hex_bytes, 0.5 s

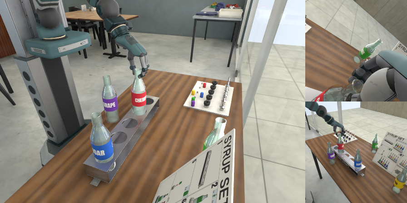R -57 276 633, 0 100 0, 76 0 -65, 19, tips 15 30 124, 23 64 125, 6 64 125. Base. Camera 506, 0 54 84, 100 1 0

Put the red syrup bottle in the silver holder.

7F4802967800800800F54800800800800800800800800800800800800
